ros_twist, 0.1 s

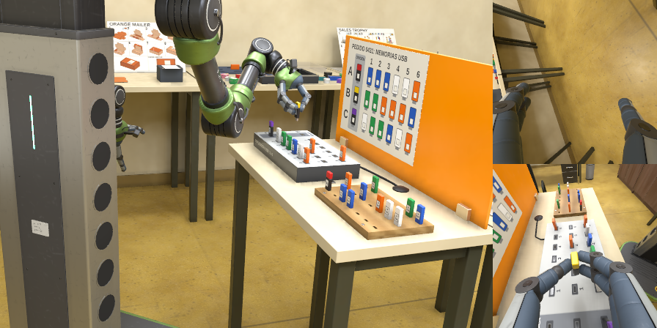R 537 -354 914, -61 -49 -62, -63 77 1, 5, tips 0 -10 144, 12 11 146, -12 12 146. L 510 221 700, 72 0 -69, -69 0 -72, 126, tips 0 75 145, 12 -74 147, -12 -74 147. Base. Camera -1029 -807 1263, 89 34 -31, 38 -93 5

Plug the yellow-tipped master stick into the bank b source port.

right_twist: {linear: {x: 0.165, y: 0.124, z: -0.012}, angular: {x: 0.01, y: 0.01, z: -0.03}}
right_gripper: {position: 0.000}
right_thumb: {thumb_x: 0.000, thumb_y: 0.000, thumb_z: 0.000}
right_index: {index_x: 0.000, index_y: 0.000, index_z: 0.000}
right_middle: {middle_x: 0.000, middle_y: 0.000, middle_z: 0.000}
left_twist: {linear: {x: 0.000, y: 0.000, z: 0.000}, angular: {x: 0.00, y: 0.00, z: 0.00}}
left_gripper: {position: 0.126}
left_thumb: {thumb_x: 0.000, thumb_y: 0.000, thumb_z: 0.000}
left_index: {index_x: 0.000, index_y: 0.000, index_z: 0.000}
left_middle: {middle_x: 0.000, middle_y: 0.000, middle_z: 0.000}
cmd_vel: {linear: {x: 0.000, y: 0.000}, angular: {z: 0.00}}
